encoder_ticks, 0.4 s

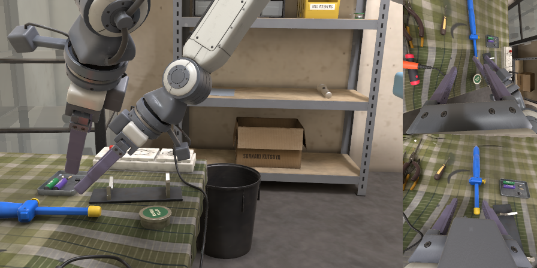R joints -14 63 84 40 -14 -30, 936 -60 512, 71 2 -71, 3 -100 0, 60. L joints 0 53 75 51 40 151, 903 65 612, 35 -50 -79, 3 -84 55, 65. Torso joints 387. Camera 696 609 780, 6 -96 -26, -100 -7 1
1889,2761,2999,2500,1894,1703,60,2050,2654,2897,2630,2506,3762,65,387

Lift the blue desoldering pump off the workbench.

1932,2845,2945,2243,1854,1911,60,2049,2655,2897,2630,2506,3762,65,387
